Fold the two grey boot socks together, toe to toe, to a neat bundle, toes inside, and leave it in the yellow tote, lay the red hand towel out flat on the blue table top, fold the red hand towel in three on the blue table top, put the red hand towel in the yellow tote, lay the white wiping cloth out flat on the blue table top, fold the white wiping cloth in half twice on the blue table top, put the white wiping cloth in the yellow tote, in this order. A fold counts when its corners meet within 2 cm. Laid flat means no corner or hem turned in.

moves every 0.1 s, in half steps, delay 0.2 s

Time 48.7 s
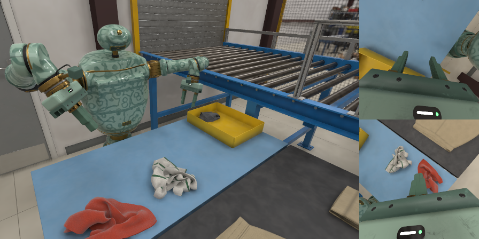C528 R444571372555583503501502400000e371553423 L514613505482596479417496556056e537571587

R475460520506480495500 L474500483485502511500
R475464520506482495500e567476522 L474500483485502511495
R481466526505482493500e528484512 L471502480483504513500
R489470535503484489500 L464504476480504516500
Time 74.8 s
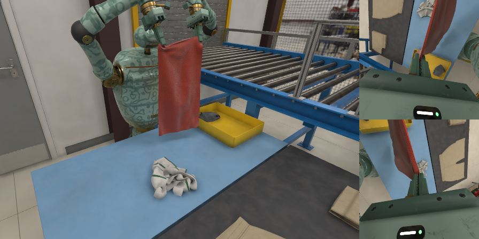C528 R486530476540589478554458428003e404521473 L527531508513589457440542569003e546518587

hold
hold
hold
hold
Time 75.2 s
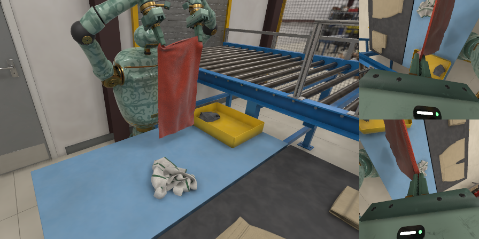C528 R485530475540589478554458428003e404521473 L527531508513589457441542569003e547518588

R497498500500500500500 L497498500500500500500
hold
hold
hold
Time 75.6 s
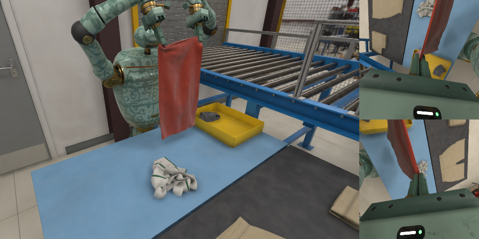C528 R485530476541589478554457428003e404521473 L526531508513589457441542569003e547518587

hold
hold
hold
hold
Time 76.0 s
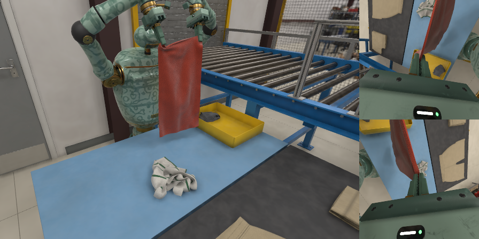C528 R485530476540589478554458428003e404521473 L526531508512589457441542569003e547518587

hold
hold
hold
hold
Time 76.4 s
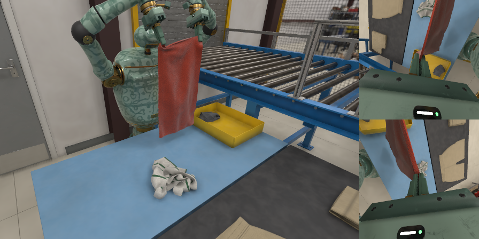C528 R486530476540589478554458428003e404521473 L526531508512589457441542569003e547518587

hold
hold
hold
hold
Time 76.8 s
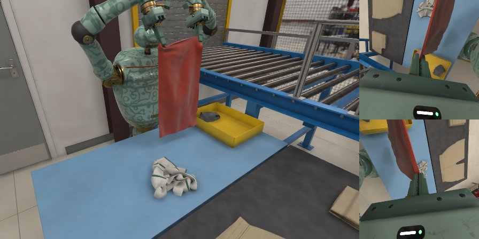C528 R486530476540589478554458428003e404521473 L526531508512589457441542569003e547518587

hold
hold
hold
hold
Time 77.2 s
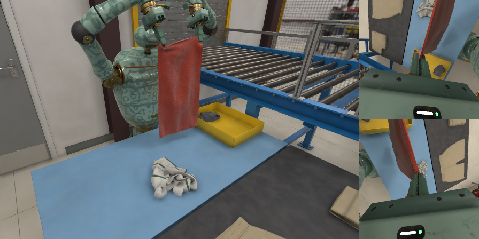C528 R486530476540589478554458428003e404521473 L526531508512589457441542569003e547518587

hold
hold
hold
hold
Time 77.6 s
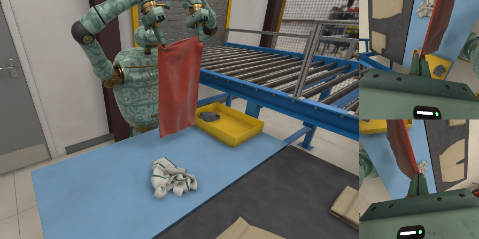C528 R486530476540589478554458428003e404521473 L526531508512589457441542569003e547518587

hold
hold
hold
hold
